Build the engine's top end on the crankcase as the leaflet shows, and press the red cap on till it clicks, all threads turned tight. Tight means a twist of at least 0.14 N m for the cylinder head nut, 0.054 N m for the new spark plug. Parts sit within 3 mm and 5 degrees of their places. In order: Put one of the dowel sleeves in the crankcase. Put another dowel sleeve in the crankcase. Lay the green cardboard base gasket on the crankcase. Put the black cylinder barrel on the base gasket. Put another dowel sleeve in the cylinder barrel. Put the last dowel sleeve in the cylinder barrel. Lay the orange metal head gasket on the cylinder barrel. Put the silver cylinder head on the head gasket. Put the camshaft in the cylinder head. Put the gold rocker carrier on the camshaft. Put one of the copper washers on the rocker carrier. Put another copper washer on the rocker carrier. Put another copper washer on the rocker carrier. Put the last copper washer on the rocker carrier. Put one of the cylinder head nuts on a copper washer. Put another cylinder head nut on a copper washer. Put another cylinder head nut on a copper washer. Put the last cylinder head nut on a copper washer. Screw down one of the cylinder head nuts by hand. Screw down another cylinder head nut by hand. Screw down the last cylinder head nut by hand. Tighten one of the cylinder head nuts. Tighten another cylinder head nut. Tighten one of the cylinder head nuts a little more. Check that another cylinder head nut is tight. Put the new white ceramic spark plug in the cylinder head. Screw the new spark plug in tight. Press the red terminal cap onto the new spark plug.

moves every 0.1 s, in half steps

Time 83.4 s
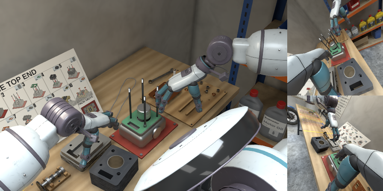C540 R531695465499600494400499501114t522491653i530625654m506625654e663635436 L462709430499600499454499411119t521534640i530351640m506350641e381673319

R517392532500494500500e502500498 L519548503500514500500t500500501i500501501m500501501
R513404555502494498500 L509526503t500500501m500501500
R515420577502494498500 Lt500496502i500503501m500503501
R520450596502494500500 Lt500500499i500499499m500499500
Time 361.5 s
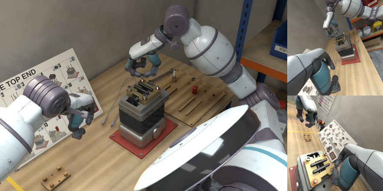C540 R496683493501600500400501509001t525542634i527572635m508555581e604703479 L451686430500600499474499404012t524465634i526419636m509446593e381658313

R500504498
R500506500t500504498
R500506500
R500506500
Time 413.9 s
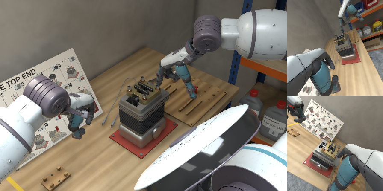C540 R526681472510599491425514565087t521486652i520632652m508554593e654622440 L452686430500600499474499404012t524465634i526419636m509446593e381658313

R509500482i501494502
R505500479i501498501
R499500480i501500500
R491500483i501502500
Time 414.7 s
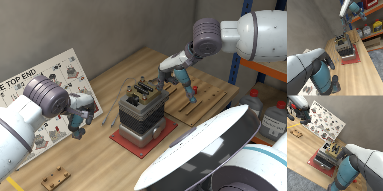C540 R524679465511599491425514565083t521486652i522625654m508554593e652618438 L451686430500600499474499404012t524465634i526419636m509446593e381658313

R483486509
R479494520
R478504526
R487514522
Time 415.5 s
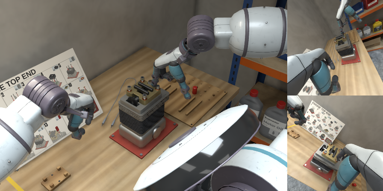C540 R521680472510599491425514564086t521486652i523630653m508554593e650618441 L451686429500600499474499404012t524465634i526419636m509446593e381658313

R525502502i498502499
R524502496i498500500
R521500490i499499500
R516500485
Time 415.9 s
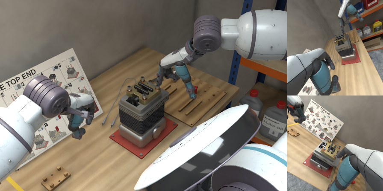C540 R525681472510599491425514565087t521486652i520632652m508554593e654622440 L452686430500600499474499404012t524465634i526419636m509446593e381658313

R511500482i501497501
R505500481
R499500480i502499501
R491500483
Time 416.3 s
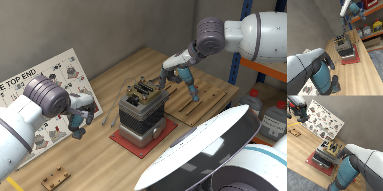C540 R527681468511599491425514565085t521486652i520629653m508554593e655623438 L452686430500600499474499404012t524465634i526419636m509446593e381658313

R485498484
R482494489
R483488493
R484486501
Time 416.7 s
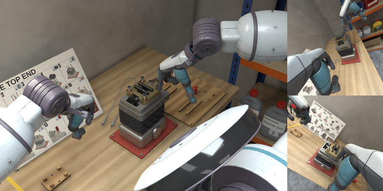C540 R524679465511599491425514565084t521486652i522627654m508554593e653619439 L451686429500600499474499404012t524465634i526419636m509446593e381658313

R481486509i500503499
R479494520
R478504524
R485504517
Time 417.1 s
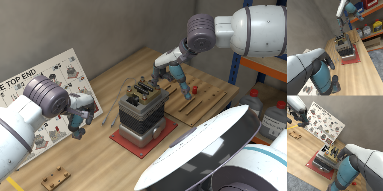C540 R520678468511599491425515565085t521486652i522630653m508554593e648615440 L451686430500600499474499404012t524465634i526419636m509446593e381658313

R493502507
hold
hold
hold
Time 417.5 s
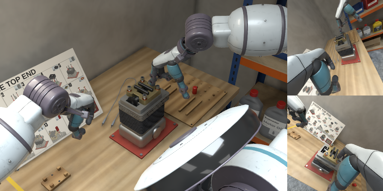C540 R519678469511599491425514565085t521486652i522630653m508554593e647614441 L452686429500600499474499404012t524465634i526419636m509446593e381658313

hold
R503508508
R508516511
R516514512
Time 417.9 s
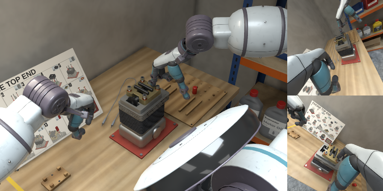C540 R520680471511599491425514565086t521486652i522630653m508554593e648616441 L451686429500600499474499404012t524465634i526419636m509446593e381658313

R520506511
R522502509i500499500
R523502502i499497501
R522500496
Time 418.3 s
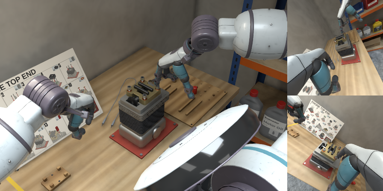C540 R524681472510599491425514565087t521486652i521633651m508554593e652621441 L451686430500600499474499404012t524465634i526419636m509446593e381658313

R519500491i500495502
R516500485i501495502
R511500482
R503500481
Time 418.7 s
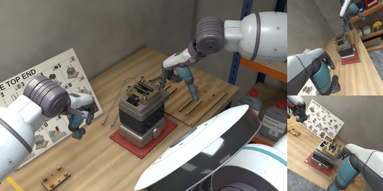C540 R527681469510599491425514565084t521486652i521627654m508554593e655624439 L452686430500600499474499404012t524465634i526419636m509446593e381658313

R497500482i500501500
R491500483i500502499
R488498486
R484492488
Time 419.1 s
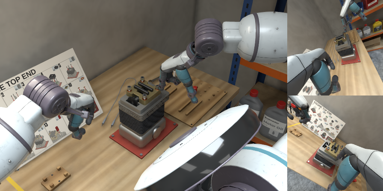C540 R526680466511599491425514565083t521486652i521625654m508554593e654622439 L451686430500600499474499404012t524465634i526419636m509446593e381658313

R483488493
R482486501
R483488509
R481494517
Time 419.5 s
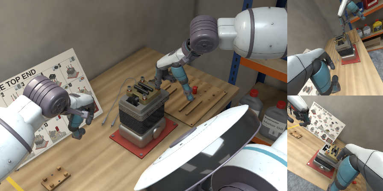C540 R522678467511599491425514565083t521486652i521624654m508554593e651617439 L451686429500600499474499404012t524465634i526419636m509446593e381658313

R478502524
R483504517
hold
R500500500
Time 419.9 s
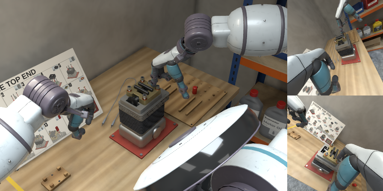C540 R519678469511599491425515565083t521486652i521624654m508554593e647614441 L451686430500600499474499404012t524465634i526419636m509446593e381658313

hold
hold
hold
hold
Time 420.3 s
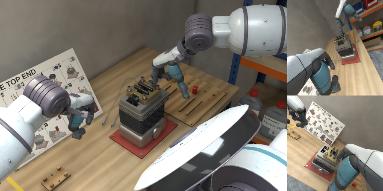C540 R519678469511599491425514565083t521486652i521624654m508554593e647615441 L451686430500600499474499404012t524465634i526419636m509446593e381658313

hold
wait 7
R500502502
R503508506
R506516511
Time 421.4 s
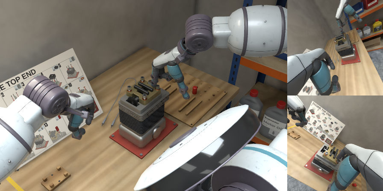C540 R520679470511599491425514565083t521486652i522625654m508554593e647615441 L451686429500600499474499404012t524465634i526419636m509446593e381658313

R512514512500500498500i500505498
R520508513i499506498
R524504508
R525504504
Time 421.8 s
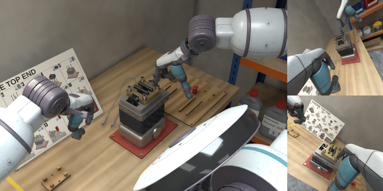C540 R523681472511599491425514565087t521486652i522633652m508554593e650619442 L451686430500600499474499404012t524465634i526419636m509446593e381658313

R522502498
R519500493i499497501e516510489
R514500486i500497501e514506489
R511498482i501496501e512502490
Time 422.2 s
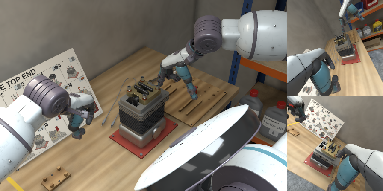C540 R527681471511599491425515565086t521486652i519631652m508554593e654622440 L452686430500600499474499404012t524465634i526419636m509446593e381658313

R505500481
R497500480i502499501
R489500482
R483498485
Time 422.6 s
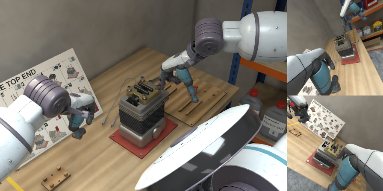C540 R526681467512599491426515565084t521486652i521627653m508554593e654621439 L452686430500600499474499404012t524465634i526419636m509446593e381658313

R482494489i502502500
R483488493
R484484501i501503499
R483486509i500504499
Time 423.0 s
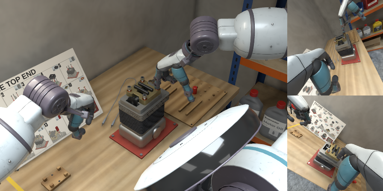C540 R523678466512599491425515565085t521486652i523629653m508554593e651616439 L451686429500600499474499404012t524465634i526419636m509446593e381658313

R479496520
R478504526i499500500
R488514524
R501518518
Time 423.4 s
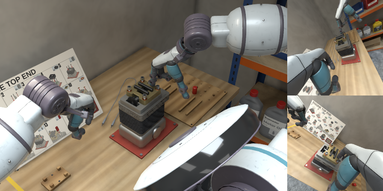C540 R519680470512599490425515565085t521486652i522630653m508554593e647614441 L451686430500600499474499404012t524465634i526419636m509446593e381658313

R514514512
R522506509
R523500506
R521500503i500498501
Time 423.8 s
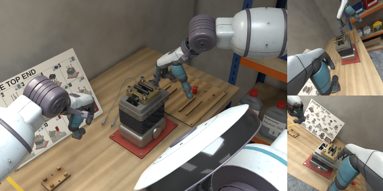C540 R523681472511599491425515565087t521486652i522632652m508554593e650619442 L451686430500600499474499404012t524465634i526419636m509446593e381658313

R520500497
R519500491i500496501
R516500485i500495502
R511500482i501494502
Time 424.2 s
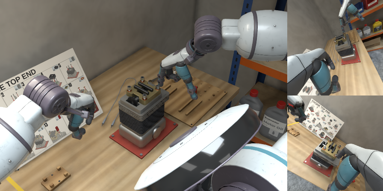C540 R527681471511599491425515565085t521486652i520630652m508554593e654622440 L452686430500600499474499404012t524465634i526419636m509446593e381658313

R505500479
R497500480i502498501
R491500481
R486498486i501502500
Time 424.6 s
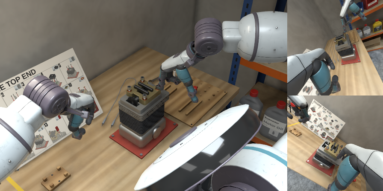C540 R526681467512599491425515565084t521486652i522627654m508554593e654622439 L451686430500600499474499404012t524465634i526419636m509446593e381658313

R484494488i500502499
R483488493i500503499
R484484501
R483486509
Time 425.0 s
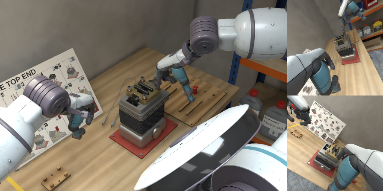C540 R523678466512599491425515565085t521486652i522628653m508554593e651617439 L451686429500600499474499404012t524465634i526419636m509446593e381658313

R479496520i499502499
R478504526
R488514524
R501518518
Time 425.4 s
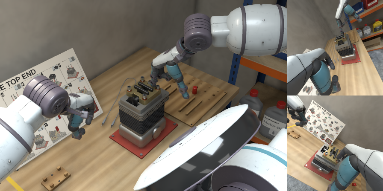C540 R519680470512599490425515565084t521486652i521626654m508554593e647614441 L451686430500600499474499404012t524465634i526419636m509446593e381658313

R514514512
R522506509
R523502506i500503499
R525502502
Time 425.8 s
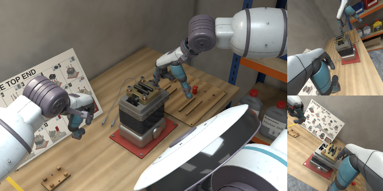C540 R523681472511599491425515565086t521486652i522632652m508554593e650619442 L451686430500600499474499404012t524465634i526419636m509446593e381658313

R524500496i499499500
R521500490
R516500485i500497501
R511500482i501498501
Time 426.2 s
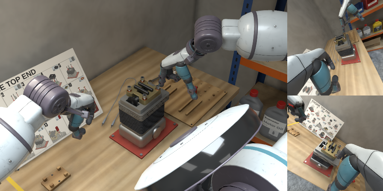C540 R527681471511599491425515565084t521486652i520627653m508554593e654623441 L452686430500600499474499404012t524465634i526419636m509446593e381658313

R505500479i501501500
R497500480i501503499
R491500481
R485498482
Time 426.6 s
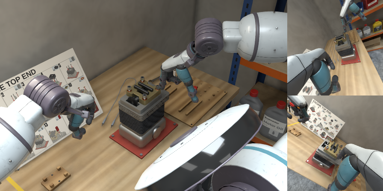C540 R526681467512599491426515565084t521486652i521627654m508554593e654622439 L452686430500600499474499404012t524465634i526419636m509446593e381658313

R482492487i503504499
R483488493i500503499
R484486501i500504499
R483486509
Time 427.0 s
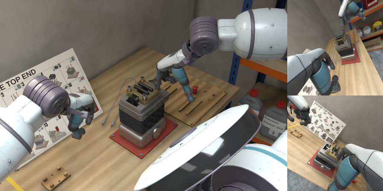C540 R523679466512599491425515565084t521486652i522627654m508554593e651618440 L451686429500600499474499404012t524465634i526419636m509446593e381658313

R479494520
R478504526
R487516522
R501518518
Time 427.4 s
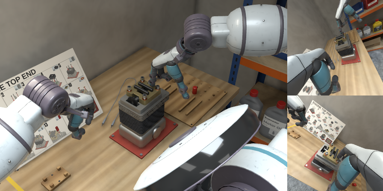C540 R519680470512599490425515565086t521486652i522630653m508554593e647615442 L451686430500600499474499404012t524465634i526419636m509446593e381658313

R514514512
R522504511
R523500506
R521500503i499497501
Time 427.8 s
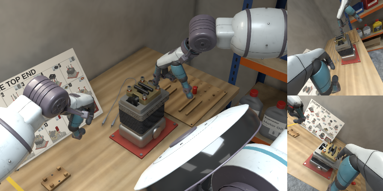C540 R523681472511599491425515565087t521486652i522632652m508554593e650620442 L451686430500600499474499404012t524465634i526419636m509446593e381658313

R520500497
R519500491
R516500485i500495502
R511500482i501495502
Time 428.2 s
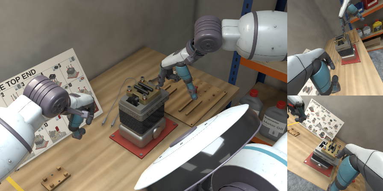C540 R527681471511599491425515565085t521486652i520629653m508554593e654624441 L452686430500600499474499404012t524465634i526419636m509446593e381658313

R503500481i502497501
R497500480
R491500481i502501500
R485498484
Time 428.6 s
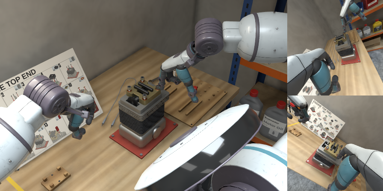C540 R526681467512599491426515565084t521486652i522627654m508554593e654623440 L452686430500600499474499404012t524465634i526419636m509446593e381658313

R484494488i502502500
R483488493
R482486501i501503499
R481486509i499502499
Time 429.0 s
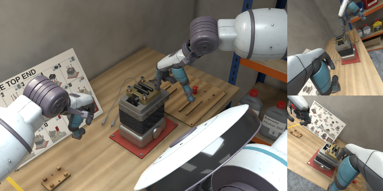C540 R523678466512599491425515565084t521486652i523627654m508554593e651618440 L451686429500600499474499404012t524465634i526419636m509446593e381658313

R479494520
R478502524
R485506517
hold
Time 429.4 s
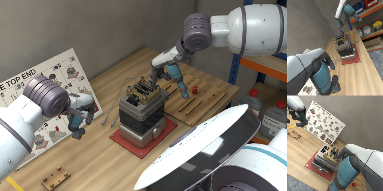C540 R519679470512599490425515565084t521486652i522626654m508554593e646614442 L451686430500600499474499404012t524465634i526419636m509446593e381658313

hold
hold
hold
hold
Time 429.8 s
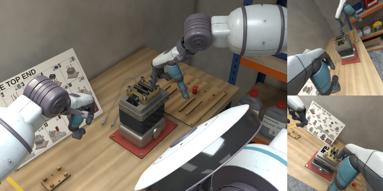C540 R519678469512599491425515565084t521486652i522626654m508554593e647615442 L452686429500600499474499404012t524465634i526419636m509446593e381658313

hold
hold
hold
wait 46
R497484505
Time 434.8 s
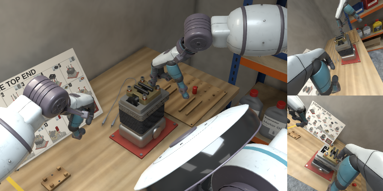C540 R519679469512599491425515565084t521486652i522627654m508554593e647615442 L451686430500600499474499404012t524465634i526419636m509446593e381658313

R489470510
R470476525
R452490538
R443502548
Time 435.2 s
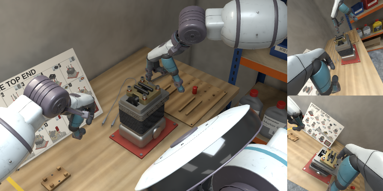C540 R514674474512599491425515565084t521486652i522627654m508554593e640609443 L452686429499600499474499404012t524465634i526419636m509446593e381658313

R445504548
R463514533
R482520515
R497516505
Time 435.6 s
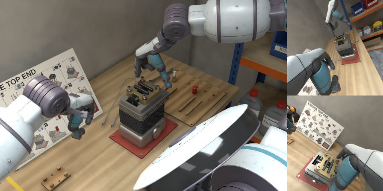C540 R505677481513599490426516565084t521486652i522627654m508554593e631604447 L451686430500600499474499404012t524465634i526419636m509446593e381658313

R500506502
hold
hold
hold
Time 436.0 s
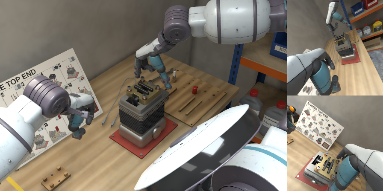C540 R505678481512599491425515565084t521486652i522627654m508554593e631605447 L451686430500600499474499404012t524465634i526419636m509446593e381658313

hold
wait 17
R503512508
R506520513500498500500
R514518514
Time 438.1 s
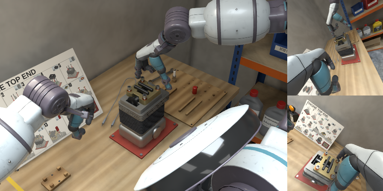C540 R506680482512599491425515565084t521486652i522627654m508554593e631606448 L451686429500600499474499404012t524465634i526419636m509446593e381658313

R520508511
R521502507
R523500502
R522500496i498498500
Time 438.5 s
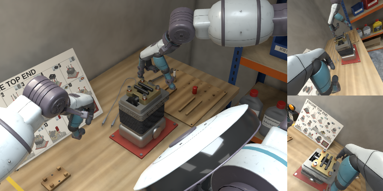C540 R510681484511599491425514564087t521486652i522632652m508554593e635610448 L451686430500600499474499404012t524465634i526419636m509446593e381658313

R521500492i499497501
R516500485i500496501e514504489
R511500480e511500490
R503500479e505494491
